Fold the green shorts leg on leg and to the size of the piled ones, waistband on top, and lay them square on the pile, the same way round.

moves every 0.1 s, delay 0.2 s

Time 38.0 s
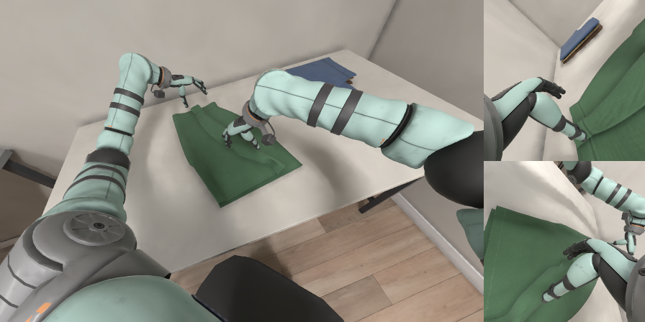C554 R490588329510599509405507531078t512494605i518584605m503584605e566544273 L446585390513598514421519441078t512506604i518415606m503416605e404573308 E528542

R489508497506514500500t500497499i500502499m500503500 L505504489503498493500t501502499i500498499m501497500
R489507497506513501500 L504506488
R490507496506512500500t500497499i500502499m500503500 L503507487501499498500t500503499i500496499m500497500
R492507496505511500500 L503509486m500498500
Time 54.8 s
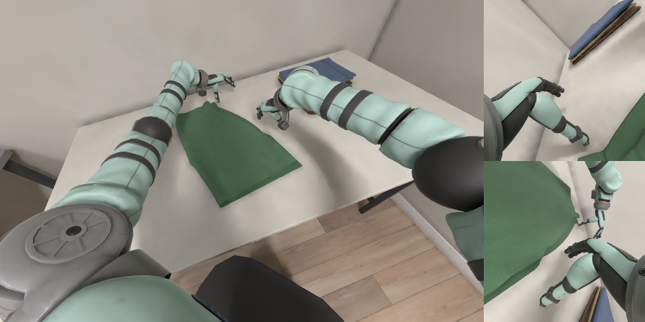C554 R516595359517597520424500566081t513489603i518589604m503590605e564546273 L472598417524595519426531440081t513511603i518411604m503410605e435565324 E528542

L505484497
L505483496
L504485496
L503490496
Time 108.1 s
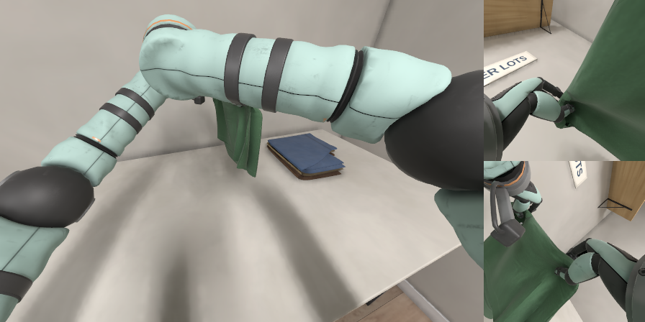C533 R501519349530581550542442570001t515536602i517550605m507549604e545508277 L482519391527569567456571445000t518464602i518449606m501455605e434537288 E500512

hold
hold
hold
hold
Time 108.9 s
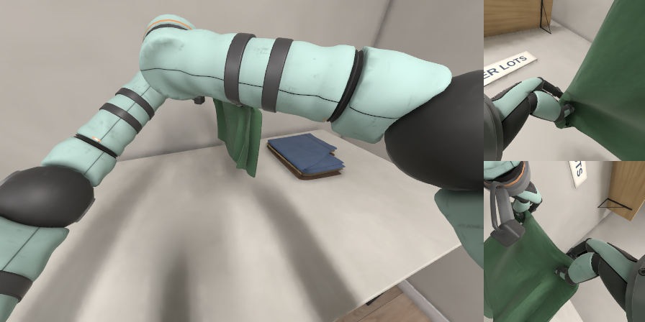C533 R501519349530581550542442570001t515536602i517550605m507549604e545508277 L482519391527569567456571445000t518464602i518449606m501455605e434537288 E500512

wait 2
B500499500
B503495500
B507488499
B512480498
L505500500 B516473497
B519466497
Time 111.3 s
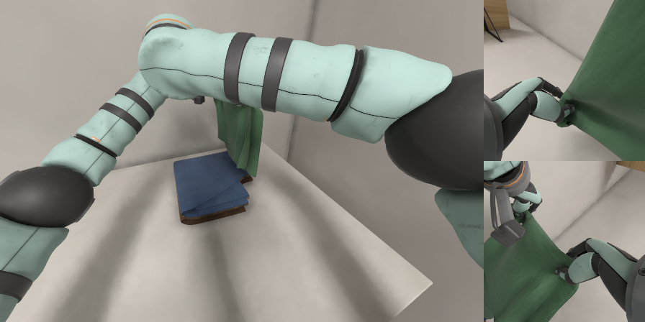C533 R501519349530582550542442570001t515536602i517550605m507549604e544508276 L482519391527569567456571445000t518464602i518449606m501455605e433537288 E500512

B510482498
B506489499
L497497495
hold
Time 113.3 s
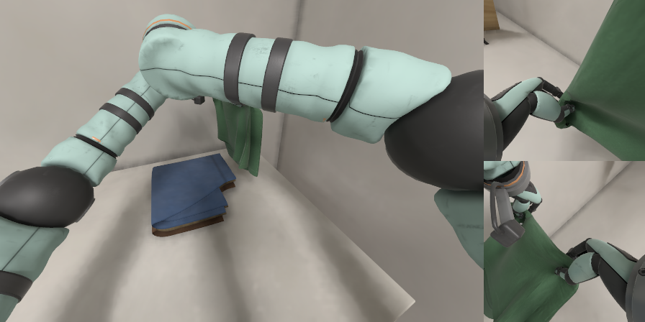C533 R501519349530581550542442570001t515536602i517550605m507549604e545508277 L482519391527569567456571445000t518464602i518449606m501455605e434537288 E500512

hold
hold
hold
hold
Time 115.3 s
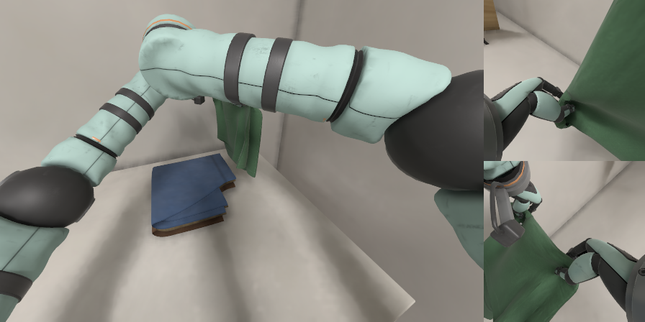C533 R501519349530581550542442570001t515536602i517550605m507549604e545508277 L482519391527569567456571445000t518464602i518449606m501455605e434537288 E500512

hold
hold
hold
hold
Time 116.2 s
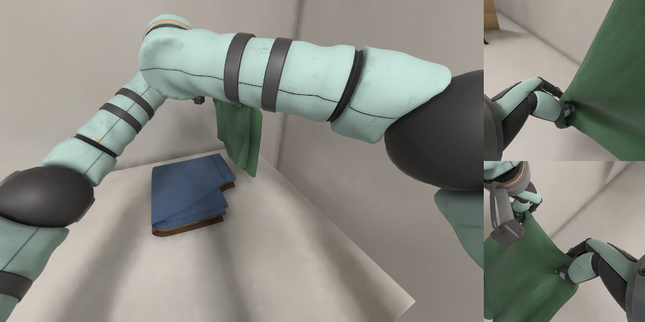C533 R501519349530581550542442570001t515536602i517550605m507549604e545508277 L482519391527569567456571445000t518464602i518449606m501455605e434537288 E500512

R500507497497501500500 L500508497498501500500
R500508496497501499500 L500508496498502500500
R500509496497501499500 L500508496498502500500
R499509496496501500500 L499509496497501500500
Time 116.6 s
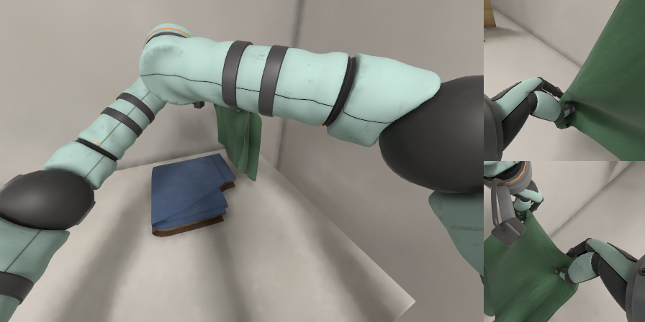C533 R501523349530583546543445571001t515536602i517550605m507549604e544510277 L482523391528571565455569444000t518464602i518449606m501455605e433539288 E500512

R499509496496501500500 L499509496497501500500
R498510496497500500500 L499509496498501500500
R498511496498499501500 L498510496498501501500
R497511496498499501500 L497511496498500501500
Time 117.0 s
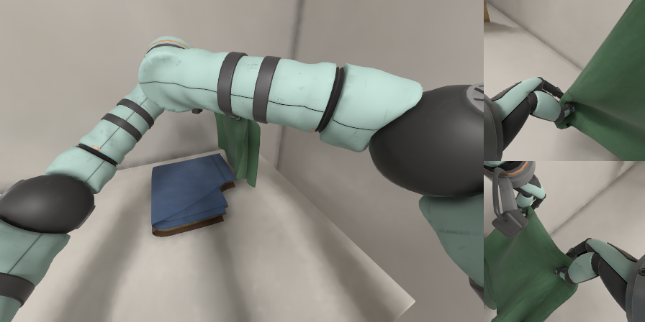C533 R500528348532585541544448574001t515536602i517550605m507549604e543511278 L481528390530573561453567442000t518464602i518449606m501455605e432541289 E500512

R497511496498500500500 L497511495498500500500
R496511495498500500500 L496511495498500500500
R495511495498500501500 L494511495498500501500
R495511495498500501500 L494511495498500501500
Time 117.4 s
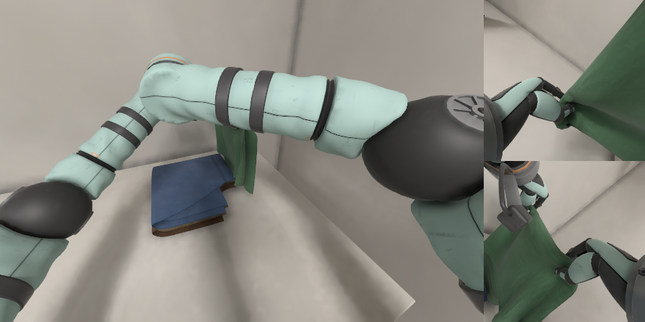C533 R498534347531587539543451576001t515536602i517550605m507549604e542513279 L480534389529575559452565441000t518464602i518449606m501456605e429545288 E500512

R495511495498499500500 L494511495498500500500
R495510495498499500500 L494510495498501500500
R495510495498500501500 L494510495498501500500
R494509495499500502500 L494509495
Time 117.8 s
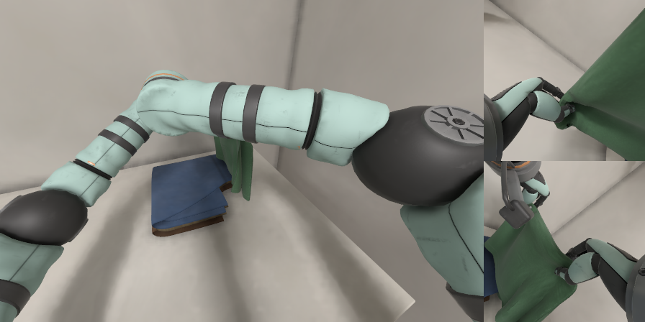C533 R496539346530588536543453577001t515536602i517550605m507549604e541516280 L477539388529577557452563439000t518464602i518449606m501456605e426548288 E500512

R494508495 L494509495
R494507495500499501500 L494507494
R494507494500499502500 L493507495
R494507494 L494506495
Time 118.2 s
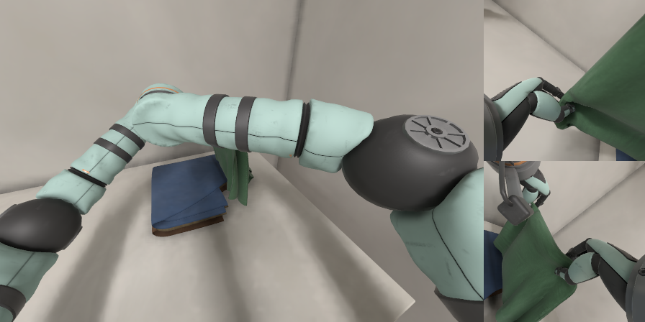C533 R493544345529589535544456578001t515536602i517550605m507549604e539518280 L474544387529578555451562439000t518464602i518449606m501456605e422552287 E500512

R495506495500500501500 L494506495
R495505495500500501500 L494505495
R495505495 L494505495
R495504495500500501500 L495504495
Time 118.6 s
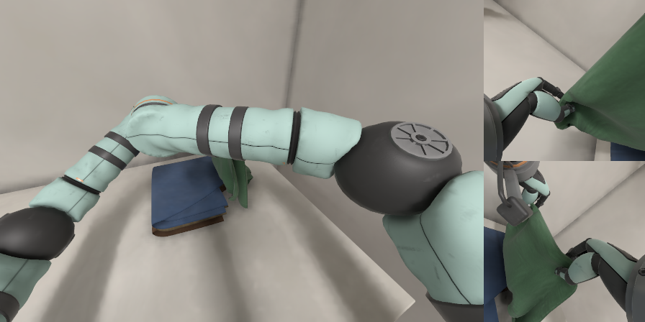C533 R489548344527590535544456579001t515536602i517550605m507549604e537519280 L471548385529578555451562438000t518464602i518449606m501456605e418555285 E500512

R496503495 L496503496
R498501496500499501500 L498500497
hold
hold
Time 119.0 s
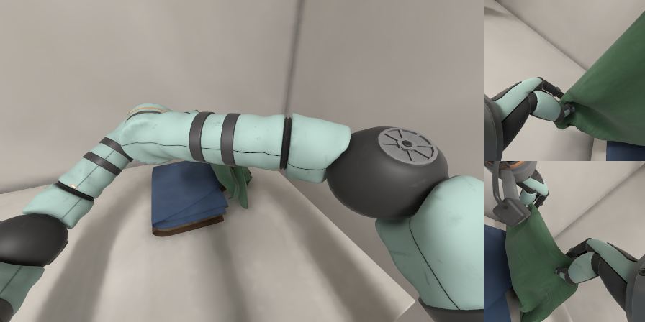C533 R487551342526590535544457579001t515536602i517550605m507549604e535520280 L468551384530578555451562439000t518464602i518449606m501456605e415558284 E500512

hold
R499499497500500501500 L498500497500499501500
R496501496500500502500 L496502495501499501500
R494502494500499502500 L494502494
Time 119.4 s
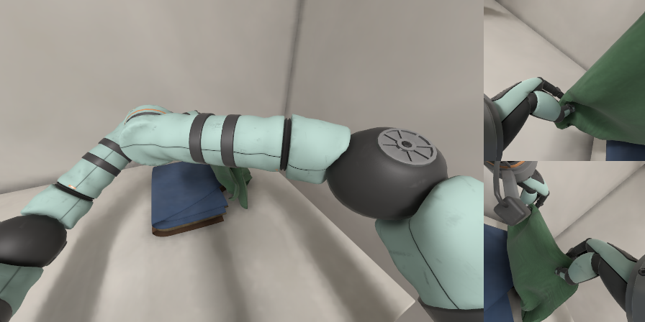C533 R486551342525590535544457579001t515536602i517550605m507549604e535520280 L468551384529578555451562438000t518464602i518449606m501456605e415558284 E500512

R493503494500499503500 L493503495501499500500
R493503494500499503500 L493503494502499501500
R493504494500499503500 L492504494
R492504493500499503500 L492503494502500501500
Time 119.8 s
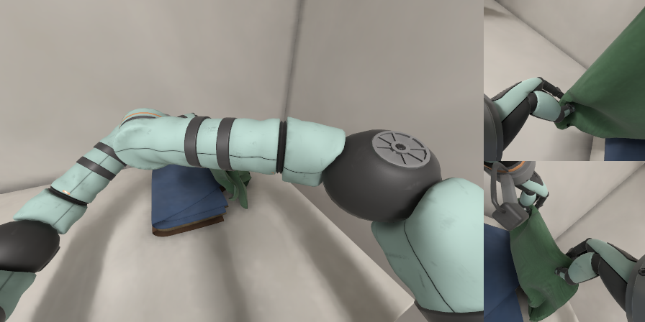C533 R483553341522591535545459579001t515536602i517550605m507549604e534521280 L465553383528578556451562439000t518464602i518449606m501456605e412560282 E500512

R492503493500499503500 L491504494
R492503494501499503500 L492503494501499501500
R493503494501499503500 L493503494501499501500
R494502494500500503500 L494502495502499500500
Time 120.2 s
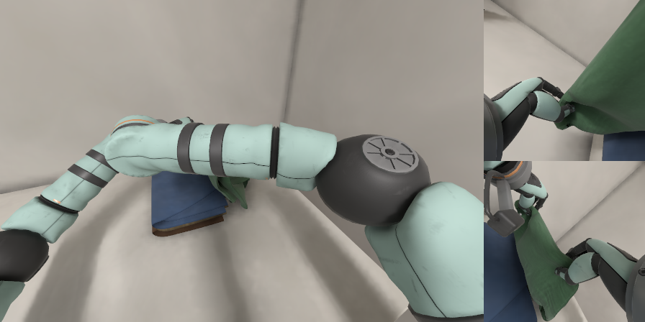C533 R479555339517592535545461580001t515536602i517550605m507549604e532522280 L461555381527576559451563440000t518464602i518449606m501456605e408562280 E500512

R496501495 L495502496
R498500496500499501500 L497500497
L500499498500500501500
hold
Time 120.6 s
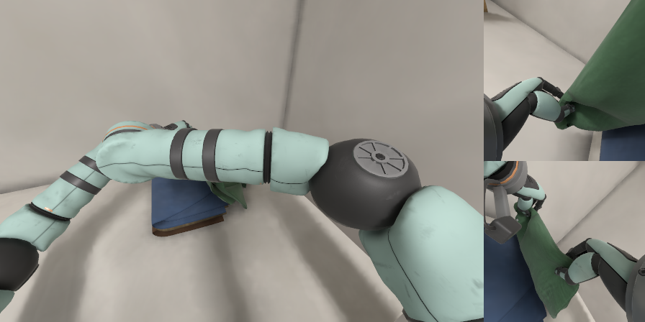C533 R476557337514592536546462580001t515535602i517550605m507549604e531523279 L457557379526575561451564441000t518464602i518449606m501456605e405564278 E500512

hold
hold
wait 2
R503498499 L502498499 B500501500
R504498500 L504498500 B499503500
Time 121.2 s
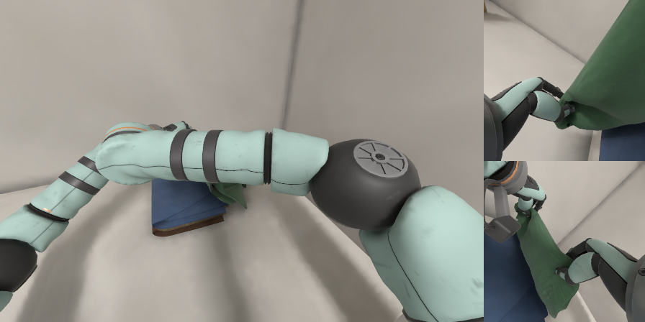C533 R476557337514592536546462580001t515536602i517550605m507549604e531523279 L457558379525576560451564441000t518464602i518449606m501456605e404564277 E500512

R505498500 L505498501 B498504500
R506498500 L506497501 B497505500
R508498501 L508497501 B497507499
R510498502 L509497502 B496509499
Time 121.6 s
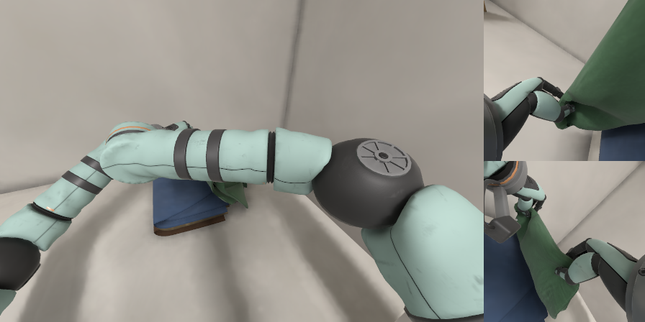C533 R477557338514592536546462580001t515536602i517550605m507549604e532523280 L458558380525576560451564441000t518464602i518449606m501456605e405564278 E500512

R510498502 L509498503 B495510500
R510498502 L510498503 B495511500
R512497503 L512497503 B495511499
R513498504 L513498504 B495512499
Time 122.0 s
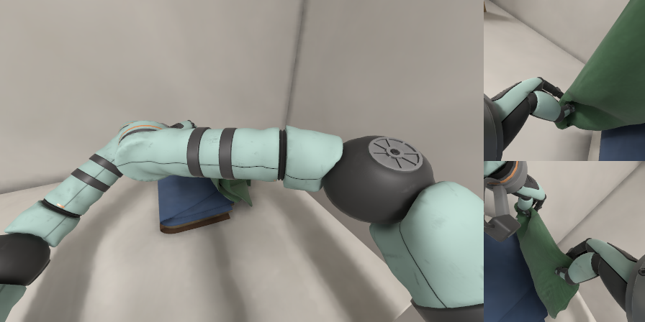C533 R480558339513592536546462580001t515536602i517550605m507549604e535523281 L461558381525576560451564441000t518464602i518449606m501456605e408564279 E500512

R515498504 L514498504500499500500 B494513500
R514498504 L514498504 B493514500
R514497504 L514497504 B493515499
R515497504 L514497504 B494515499
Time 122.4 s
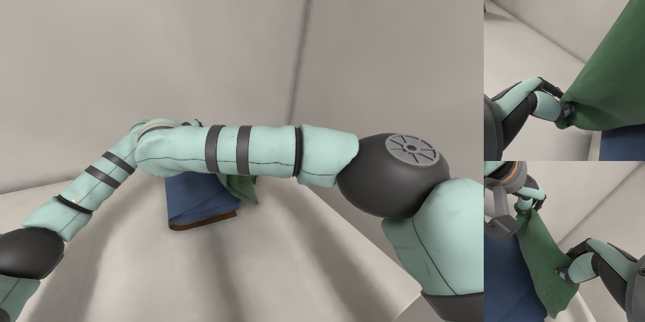C533 R486558342513592536546462580001t515536602i517550605m507549604e541523282 L467558384525576560451564440000t518464602i518449606m501456605e413563282 E500512

R515498505 L515499505 B494515499
R516499505 L515499506 B493514500
R515498504 L514498505501499500500 B493514500
R514497504 L515496503501499500500 B493514499
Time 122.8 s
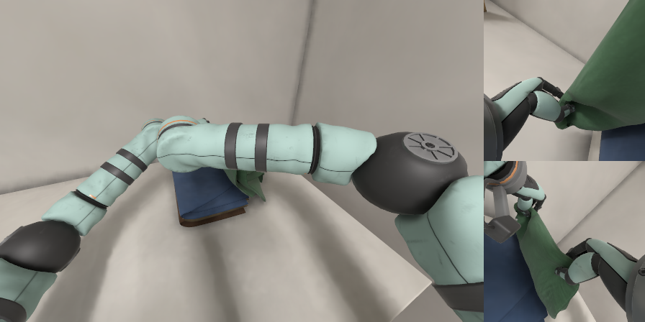C533 R492557345513592536546462580001t515536602i517550605m507549604e547523284 L474558387525576560451564441000t518464602i518449606m501456605e419562285 E500512

R514498504 L514497504 B494514499
R513498504 L513499504 B494513500
R512498504500499500500 L512498504 B494513500
R512498503 L511498503 B495512499
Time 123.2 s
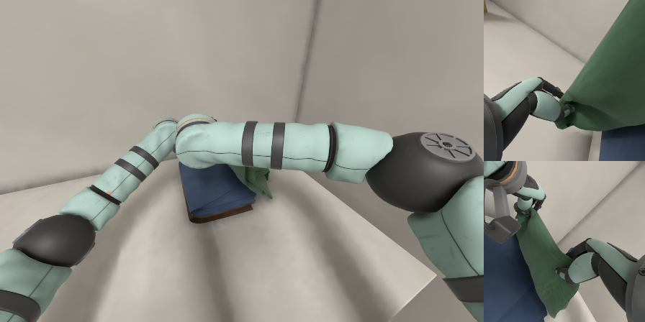C532 R498557348513592536546462580001t515536602i517550605m507549604e552524285 L479557390525575561451564441000t518464602i518449606m501456605e425561287 E500512

R511498502 L510497502 B496510499
R510498502 L510498502 B496509500
R509498502 L509498501 B496508500
R507498501 L507498500 B497507499
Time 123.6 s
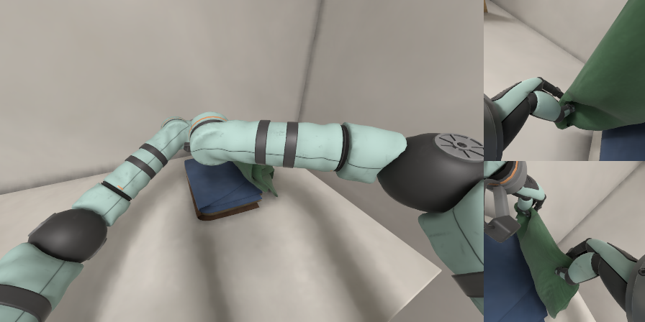C532 R502557350513592536545462581001t515536602i517550605m507549604e556524285 L483558391525575561451564441000t518464602i518449606m501456605e430559288 E500512

R506498500 L505498500 B498505499
R504498500 L504498500500499500500 B498504500
R503498499
hold
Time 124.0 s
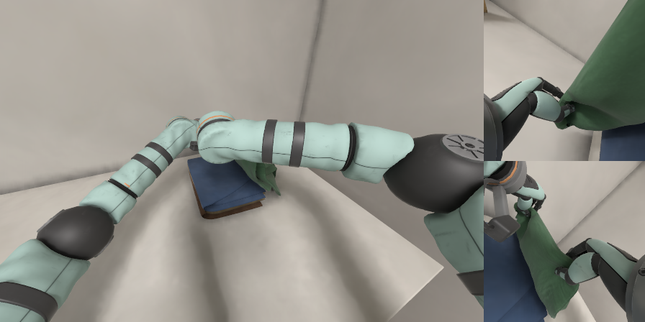C533 R505557351513592536545462581001t515536602i517550605m507549604e558524285 L486558393525575561451564441000t518464602i518449606m501456605e433558289 E500512

R501498498
hold
hold
hold
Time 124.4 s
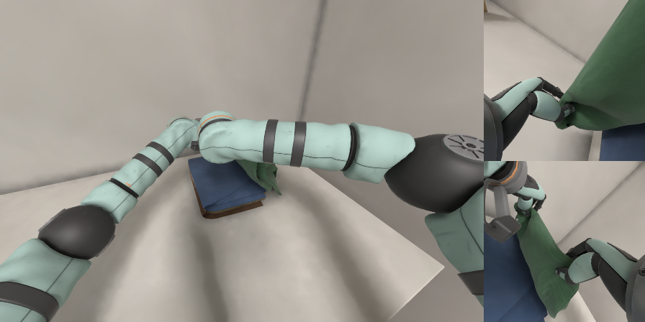C533 R506557351513592536545462581001t515536602i517550605m507549604e558524285 L486558393525575561452564440000t518464602i518449606m501456605e433557288 E500512

R498500497501501500500 L498500496
R495502496 L495502495500501501500
R493503495501502500500 L493503495500502501500
R493503494 L492503494500502501500
R492504494501502500500 L492504494500502501500
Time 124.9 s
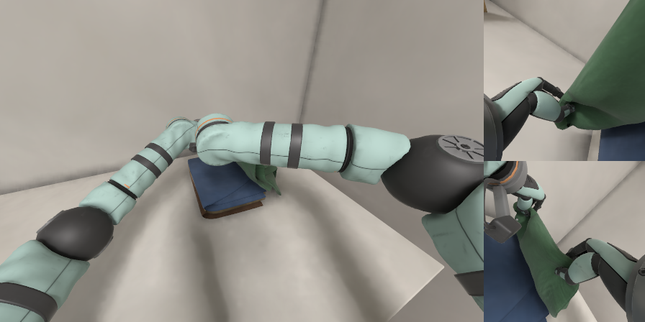C533 R505558351514592537546461580001t515535602i517550605m507549604e557525285 L485558392524576561451564441000t518464602i518449606m501456605e432558288 E500512

R492504494501503500500 L492504494500503501500
R492505494501503500500 L491505494500503501500
R491505494501503500500 L491505494500502501500
R490506493501503500500 L491506493500502501500
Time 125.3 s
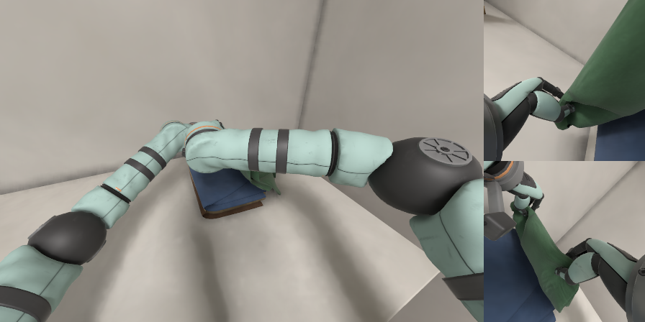C533 R501561349515592537549460578001t515535602i517550605m507549604e552526285 L482561391526576560448563443000t519464602i518449606m501456605e428560287 E500512

R490506493501503501500 L490505493500503501500
R490506493501503500500 L490506493500503502500
R490506493501503500500 L490506493500503502500
R490506493501503500500 L490506494500503501500
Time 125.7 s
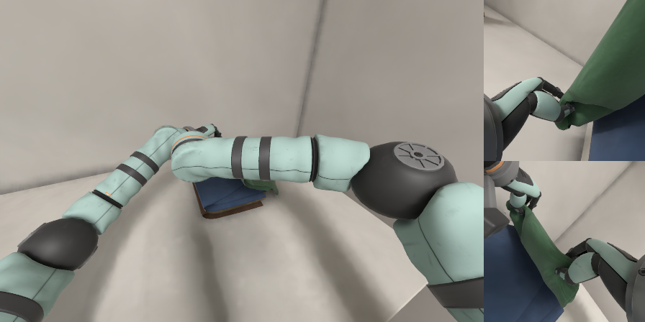C533 R497564347517591538552459575001t515535602i517550605m507549604e547527285 L477564389527576559444562445000t519464602i518449606m501456605e424563286 E500512

R490506493501503500500 L490506494499503501500t501466477
R490506493502503500500 L490505493499504501500
R490505493502503500500 L490505493499504501500
R490505493501503500500 L490505493500503501500
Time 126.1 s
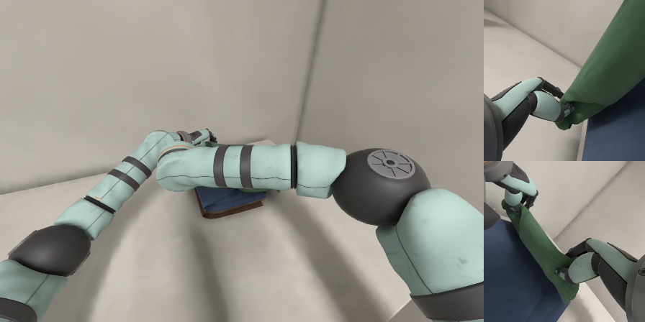C533 R492568345519590538556458572001t515535602i517550605m507549604e540529284 L473568387528577557441561447000t519464602i518449606m501456605e421565284 E500512

R491505493501503500500 L491504493500503501500
R492505493502503500500 L491504494499503501500
R492504493502503500500 L492504494499503501500
R492504494501502500500 L493504494500503501500
